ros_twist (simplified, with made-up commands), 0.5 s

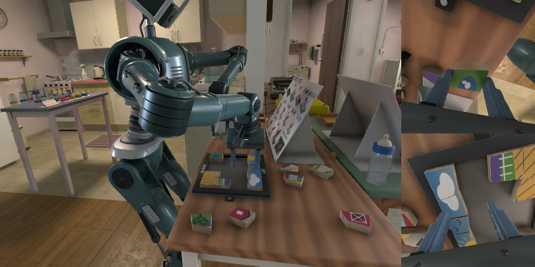R 359 -195 72, 1 20 -98, -100 5 0, 60. L 266 104 77, -1 26 -97, -100 -6 0, 48. Base. Camera 319 -878 405, -13 94 -32, 99 13 -5

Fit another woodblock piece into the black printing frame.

right_twist: {linear: {x: -0.120, y: -0.217, z: -0.002}, angular: {x: -0.20, y: 0.00, z: 0.22}}
right_gripper: {position: 0.060}
left_twist: {linear: {x: -0.013, y: -0.197, z: 0.003}, angular: {x: 0.01, y: 0.00, z: -0.15}}
left_gripper: {position: 0.045}
cmd_vel: {linear: {x: 0.000, y: 0.000}, angular: {z: 0.000}}
